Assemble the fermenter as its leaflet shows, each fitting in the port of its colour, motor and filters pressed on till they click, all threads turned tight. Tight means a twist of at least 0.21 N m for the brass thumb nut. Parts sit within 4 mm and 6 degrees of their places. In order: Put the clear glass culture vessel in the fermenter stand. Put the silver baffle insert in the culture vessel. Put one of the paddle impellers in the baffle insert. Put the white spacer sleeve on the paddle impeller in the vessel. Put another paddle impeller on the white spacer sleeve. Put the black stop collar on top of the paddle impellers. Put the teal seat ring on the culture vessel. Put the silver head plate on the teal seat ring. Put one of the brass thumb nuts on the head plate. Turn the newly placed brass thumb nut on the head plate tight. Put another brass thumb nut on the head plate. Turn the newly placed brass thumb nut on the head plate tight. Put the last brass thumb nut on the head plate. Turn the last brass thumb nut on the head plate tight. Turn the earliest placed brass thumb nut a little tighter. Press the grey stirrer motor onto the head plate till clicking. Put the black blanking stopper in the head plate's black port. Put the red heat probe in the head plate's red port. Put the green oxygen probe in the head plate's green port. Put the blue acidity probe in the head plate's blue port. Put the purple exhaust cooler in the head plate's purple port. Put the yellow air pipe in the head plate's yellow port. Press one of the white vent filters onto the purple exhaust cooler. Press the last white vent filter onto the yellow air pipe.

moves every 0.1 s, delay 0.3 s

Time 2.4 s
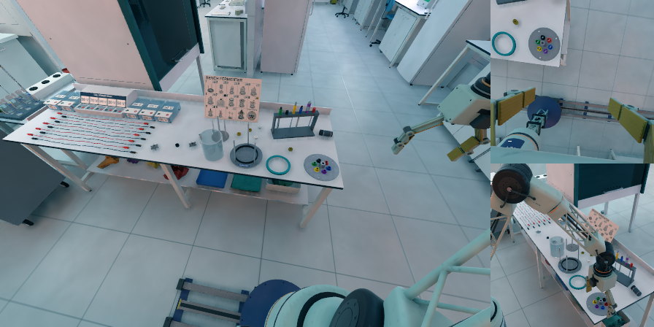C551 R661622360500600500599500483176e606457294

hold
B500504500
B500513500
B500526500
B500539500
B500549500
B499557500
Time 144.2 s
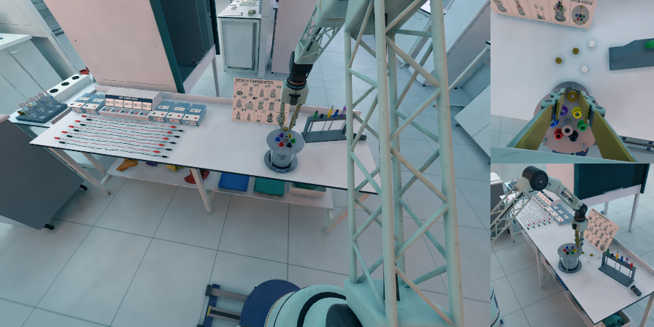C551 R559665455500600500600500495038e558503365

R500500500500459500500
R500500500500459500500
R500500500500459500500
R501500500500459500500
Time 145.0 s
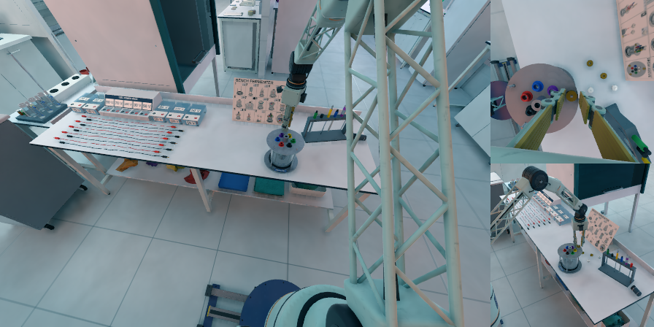C551 R559665455500600500540500592038e558503365

R500502500500459500500
R500502500500459500500
R500501500500459500500
R500502500500459500500
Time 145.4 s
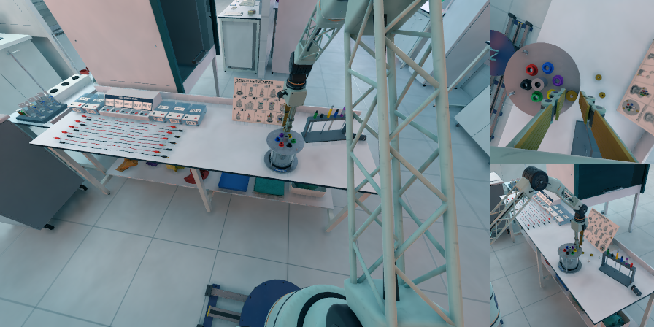C551 R559666455500600500480500598038e558503365

R500501500500459500473
R500501500500479500500
R500501500500512500500
R500500500500535500500
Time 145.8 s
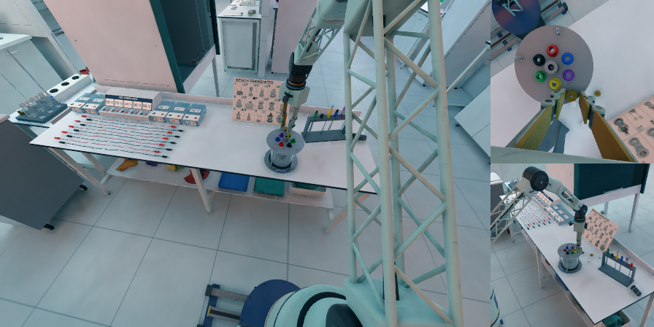C551 R559666455500600500428500570038e558504366

R499500501500542500500
R499500501500543500500
R499500501500543500500
R499500501500542500500
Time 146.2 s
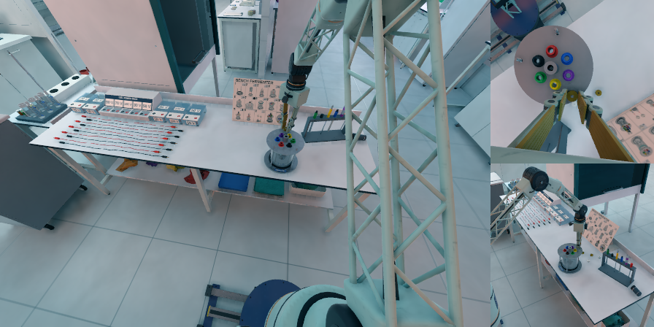C551 R559667454500600500442500581029e558504366

R499500501501542500500
R499500501501542500500
R499500502500542500500
R499500502500542501500
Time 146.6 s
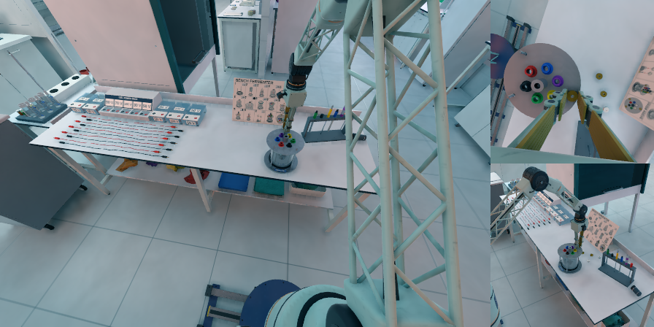C551 R559667454500600500499500600029e558504366

R499500502501542500500
R499500502501542500500
R499500502501542500500
R499500502501542500500
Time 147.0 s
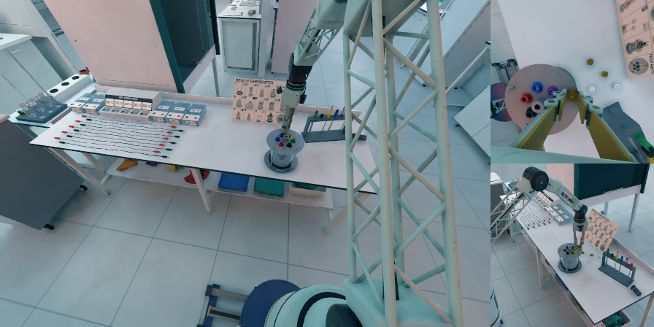C551 R559667454500600499557500582029e558504366

R499500502501542500500
R499500502501542500500
R500500502501542500500
R500500502501542500500
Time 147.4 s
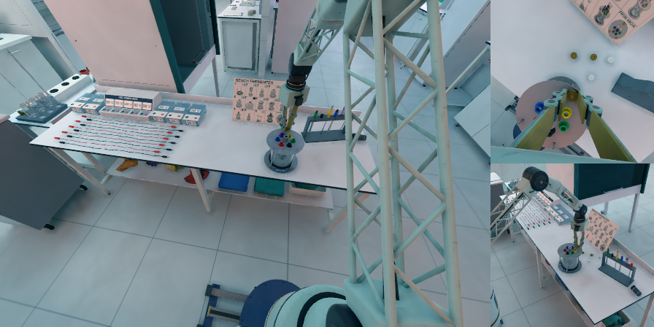C551 R559667454500600499593500536029e558504366

R500500503501543500500
R500500502500543500500
R500500502500542500500
R500500502501542500500
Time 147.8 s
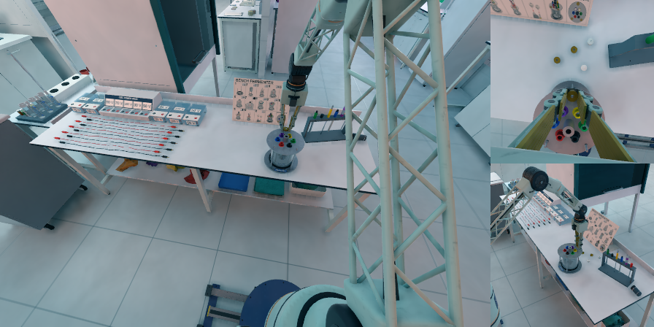C551 R559667454500600500597500476029e558504366

R500500502501542499500
R500500502500542499500
R500500502500542500500
R501500502500542500500
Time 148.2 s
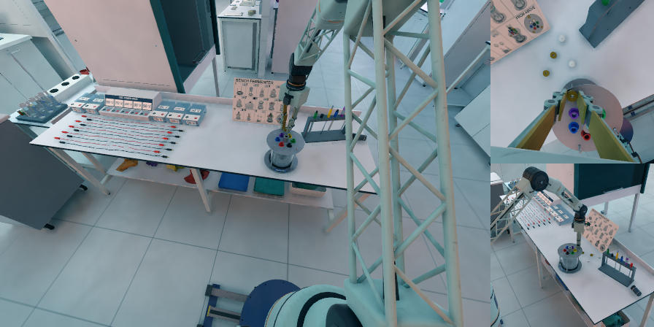C551 R559667454500600500566500424029e558504366

R501500502501542500500
R501500502501542500500
R501500501501542500500
R501500501501542500500
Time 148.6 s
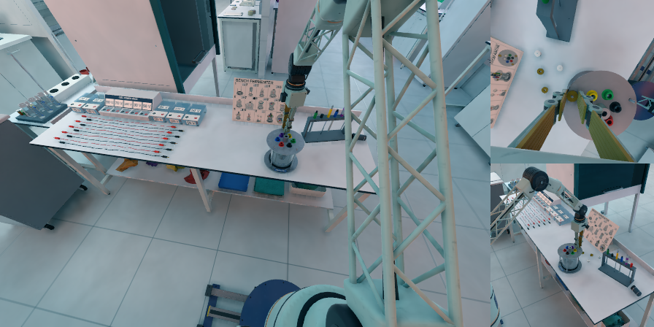C551 R559667454500600499511499401029e558504366

R501500501500542500500
R500500501500542499500
R500500501500542499500
R500500501501542500500
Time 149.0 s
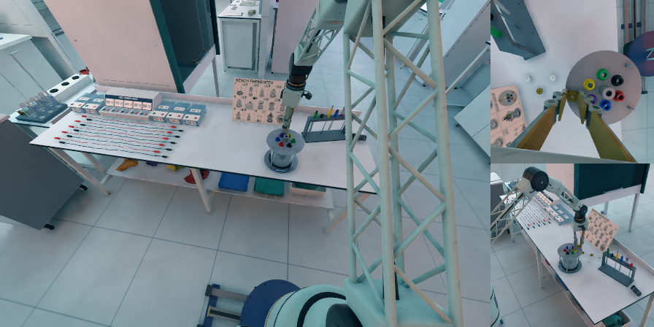C551 R559667454500600499452499412029e558504366

R501500500501542500500
R500500501501536500500
R500500501500521500500
R500500501500507500500
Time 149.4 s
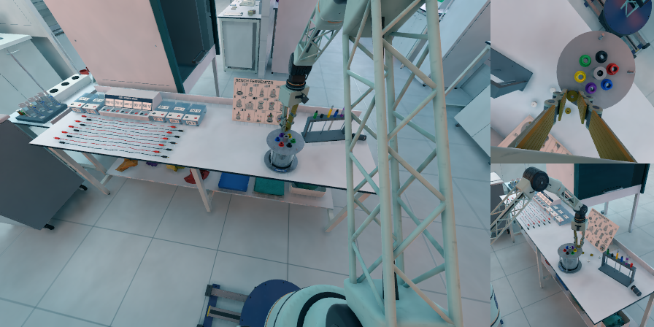C551 R559667455500600500410500456029e558505366

hold
hold
R500500500500500500510
R500500500500500500509
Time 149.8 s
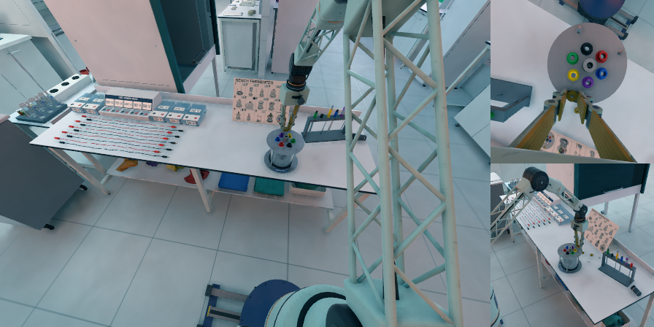C551 R559667455500600500402500481029e558504366

hold
hold
hold
hold
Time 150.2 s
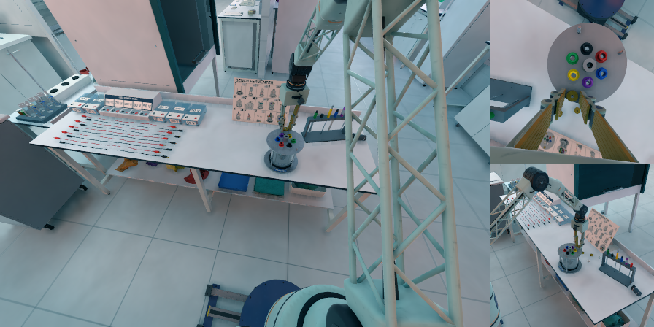C551 R559667455500600499402500481039e558504366

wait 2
R500493500
R500485501
R499474502500498500500
R498469503500497500503
R495475508500493500500
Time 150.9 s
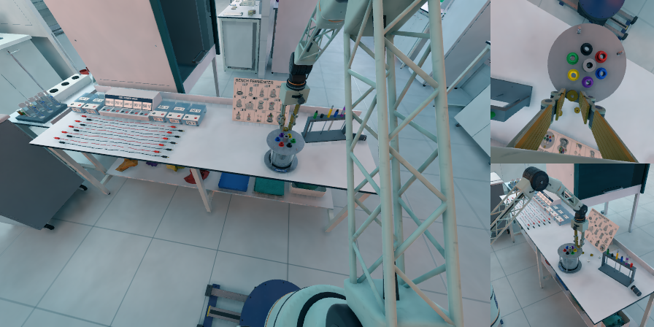C551 R559665454500600500402500481038e558504366

R492487514500488500504
R489504519499484500500
R488514522499482500500
R487520523500481500500
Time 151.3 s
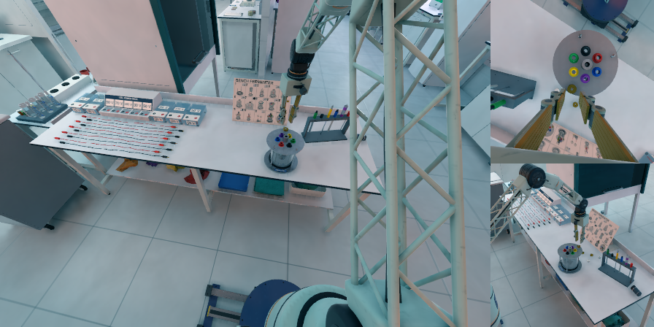C551 R558654457500600501404500474041e557499362

R487525523501480500504
R486528523502480500500
R486530524502480500500
R486536524502481500500
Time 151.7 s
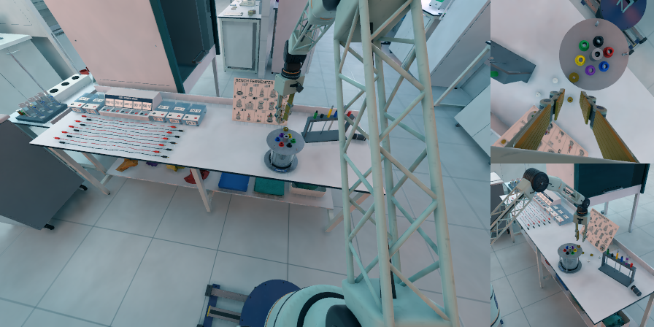C551 R552660466500600499414499449045e554507368

R487541523502481500504
R488548520502482501500
R490553518502485501500
R493554513502490500500
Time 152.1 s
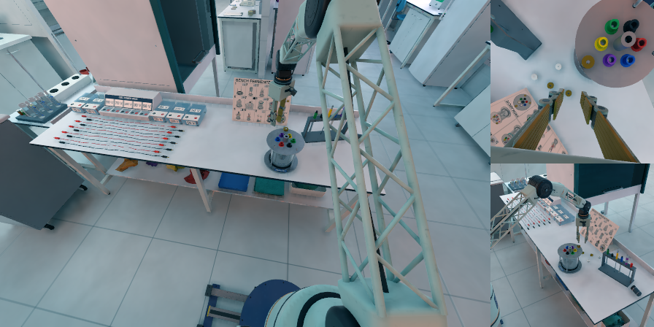C551 R547673475500600499432499427049e551521377

R495549508502494500500
R497536503503497500500
R499523501
R500510500502500501500
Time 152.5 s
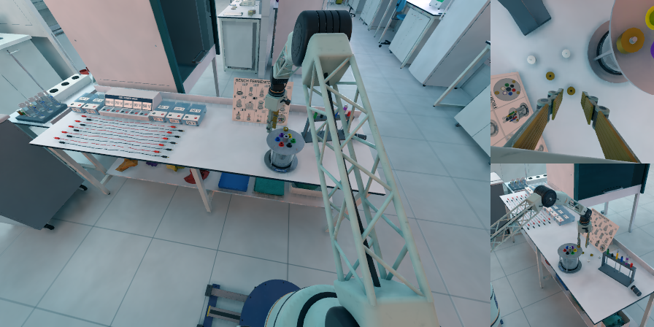C551 R543694482500600498447498415050e548540386

hold
hold
hold
R500503500
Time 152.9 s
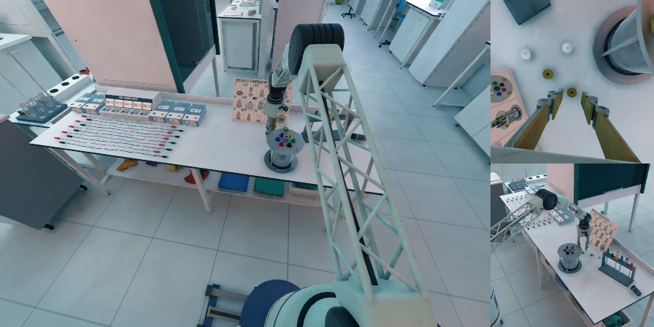C551 R542702483500600500449500414050e548547388

R501507500500500499500
R501512500
R500516500
R500514500501500500500
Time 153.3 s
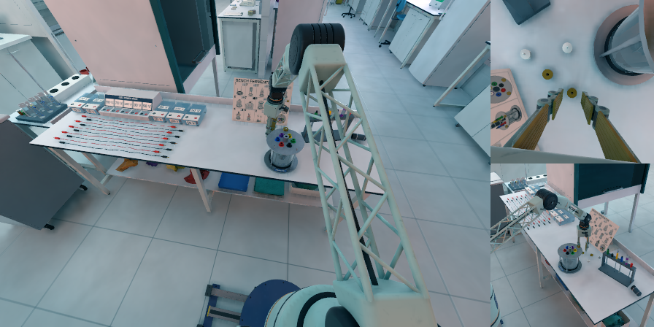C551 R542703483500600500449500414050e548547388

R500509501
R500503500
hold
hold
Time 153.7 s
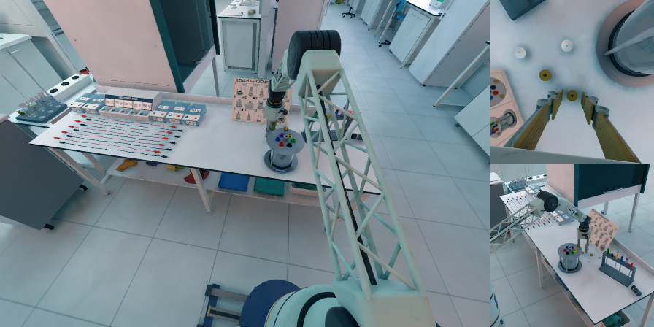C551 R543709483500600500449500414050e548551389

hold
R500500500500500500461
hold
hold
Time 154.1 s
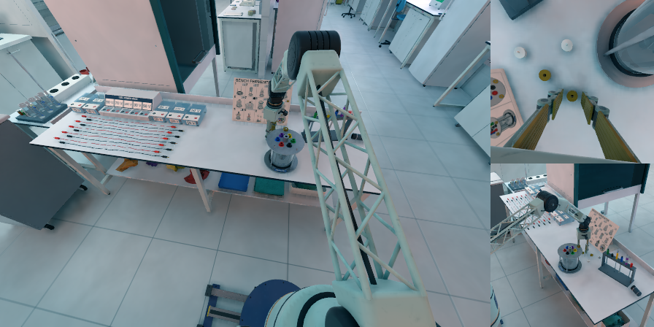C551 R543709483500600501449501414050e548552390

hold
hold
hold
hold
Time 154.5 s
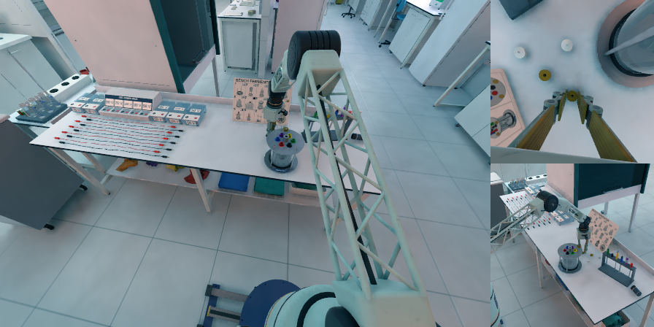C551 R543709483500600501449501414029e548551390

hold
R500494500
R500486500
R501471500
R501459499500499500500
R502450496499498500500
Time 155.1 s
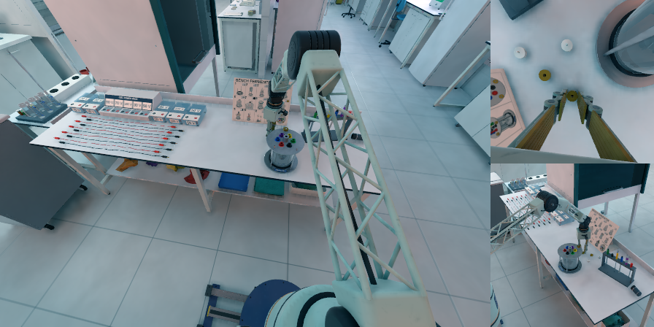C551 R543709482500600501449501414029e548551389

R502446493498496500500
R504445489498494500500
R505445484498492500500
R508448478499489500500
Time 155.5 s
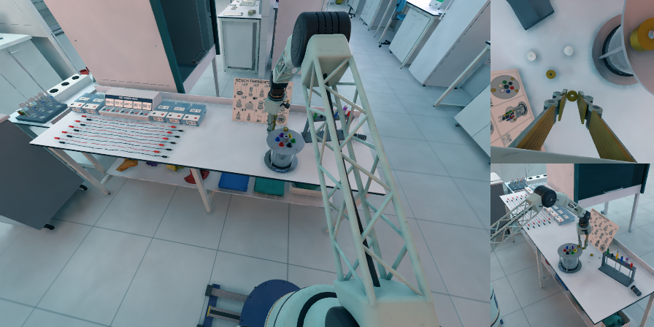C551 R543693482500600502450502413029e548539385

R510453474498486500500
R511460469498484500500
R512468465497482500500
R513476463497481499500
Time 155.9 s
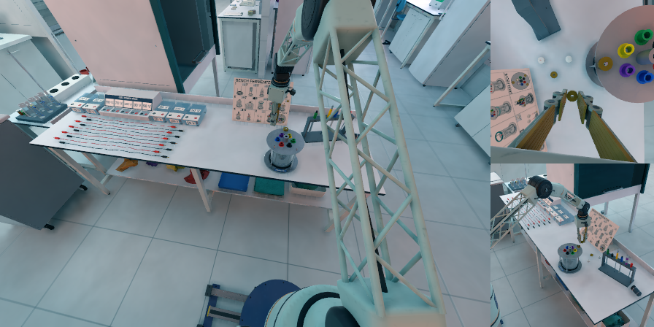C551 R545671476500600503460503408029e550520376

R514483464497481499500
R514489464497481500500
R514493464498481500500
R513496463498481500500
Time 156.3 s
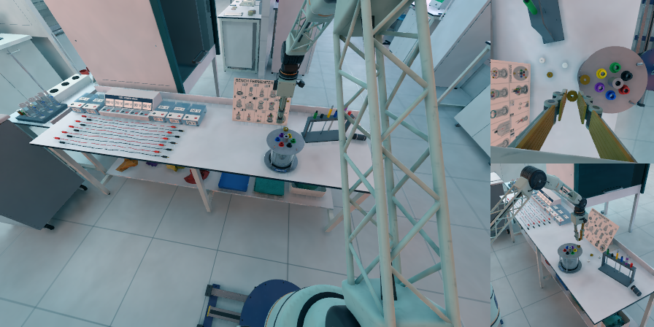C551 R550657462500600503485503401029e553502365

R513498463498481499500
R514498464498481499500
R514499464498481500500
R513500464498481500500
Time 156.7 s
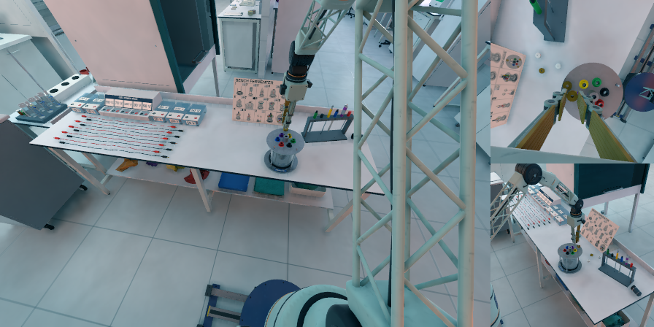C551 R556654447499600502512502401029e556492356

R513501464498481500500
R513502464498482499500
R513504465498482499500
R510509470498484500500
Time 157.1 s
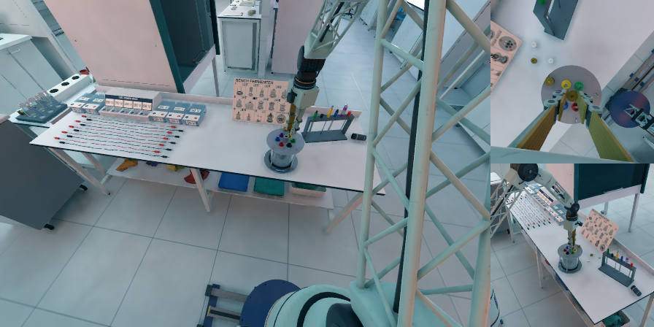C551 R562653432499600502539502408029e560484348

R508513477498488500500
R505514487499494500500
R502513495
R500508500
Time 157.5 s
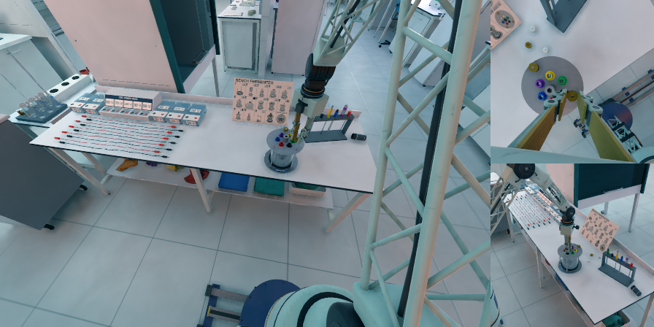C551 R567655418499600502562502421029e563479343

hold
hold
hold
R500501499
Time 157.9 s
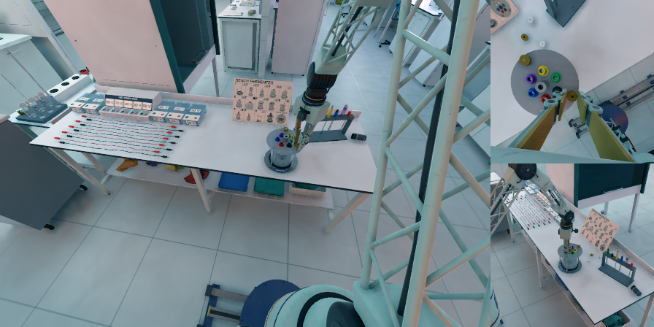C551 R568660414499600501566501425029e564480344

R501502499500499500500
R501504499
R500505500
R500505500
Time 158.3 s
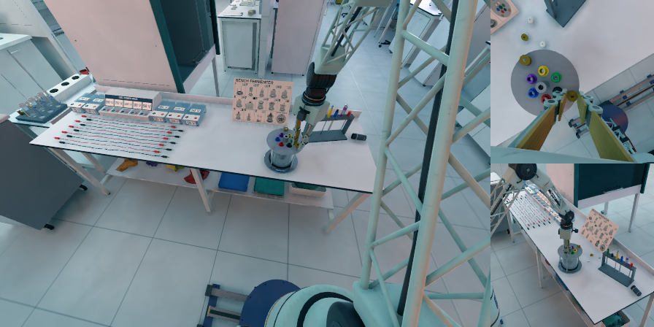C551 R568660415499600501566501425029e564480345

R500504500500500499500
R500504500
R500505500
R500505500
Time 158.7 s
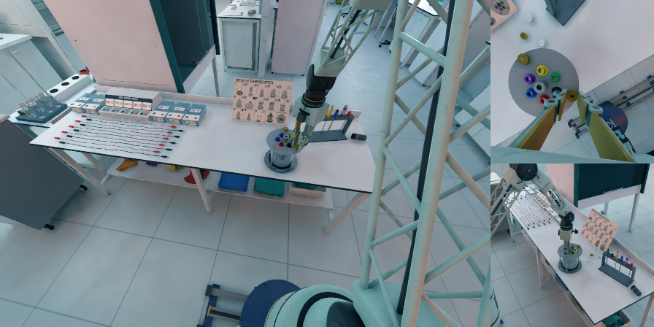C551 R568662414499600500566501425029e564481346

R500505500
R500504500
hold
R500500500
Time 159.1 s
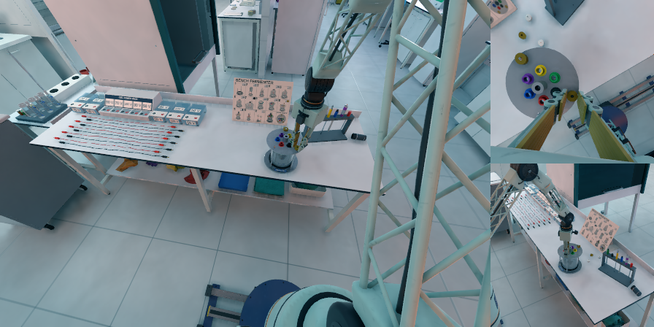C551 R568664414500600501566500425029e564483347

hold
hold
hold
hold
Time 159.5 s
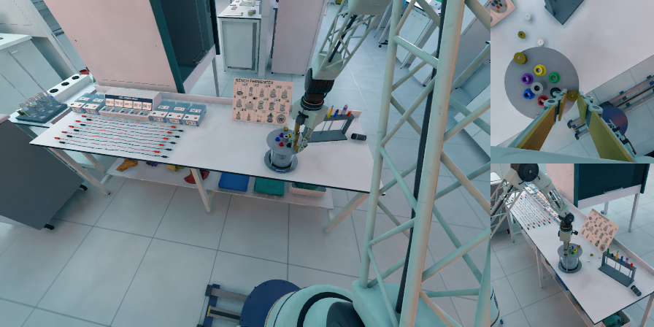C551 R568665414500600501566500425029e564483347

hold
R500500501500516500500
R500500501500533500500
R500500501500541500500
R500500501500541500500
R500500501500541500500
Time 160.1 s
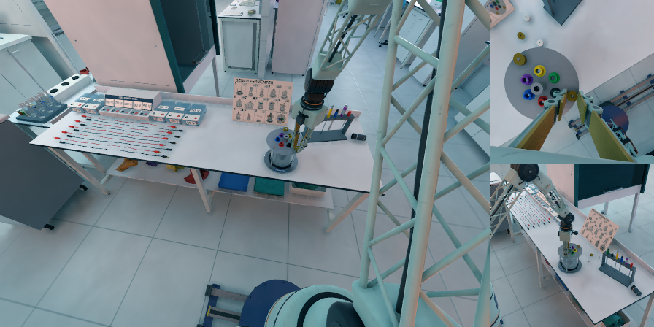C551 R568665414500600501560500420029e564483347

R500500500500541500500
R500500500500541500500
R500500500500541500500
R500500500500540501500
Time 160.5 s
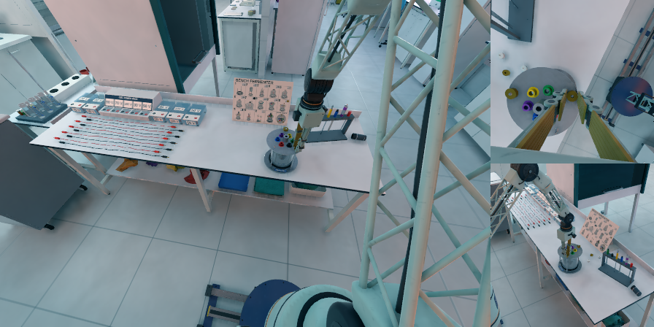C551 R568665414501600500505500400029e564483347

R500500500500541501500
R500500500500541500500
R500500500500542500500
R500500500500542500500
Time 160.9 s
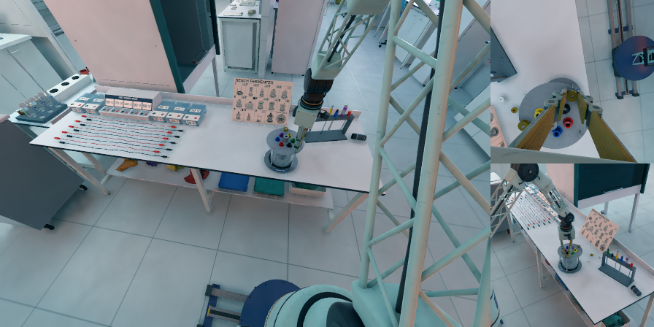C551 R568665414501600500448500415029e564483348

R500500500500542500500
R500500500500529500500
R500500500500512500500
hold
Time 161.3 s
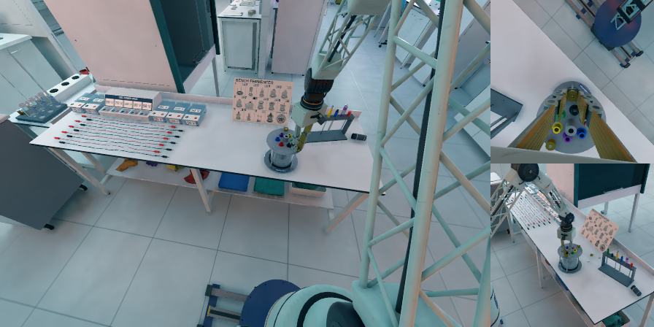C551 R568665414500600500408500460029e564483348

hold
R500499500500483500510
R500499500500467500509
R500498500500459500500
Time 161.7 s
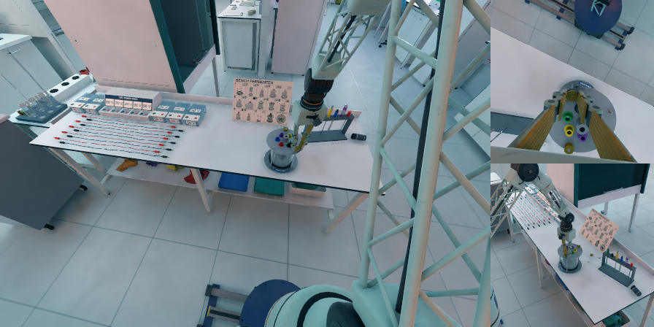C551 R568665414500600500401500485029e564483348

R500498500500459500500
R500498500500459500500
R500498500500459500500
R500499501500459500500
